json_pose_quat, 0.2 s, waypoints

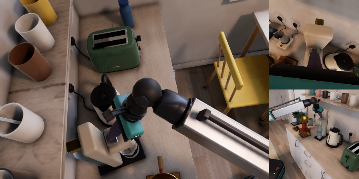R 926 261 325, 29 50 -82, 87 -50 0, 0. Camera 685 269 1004, 38 -25 -89, -77 -62 -15
{"arm": {"position": [0.926, 0.261, 0.325], "rotation": [0.152, -0.825, -0.477, -0.263], "gripper": 0.000}}

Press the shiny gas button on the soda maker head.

{"arm": {"position": [0.927, 0.261, 0.337], "rotation": [0.151, -0.826, -0.477, -0.260]}}
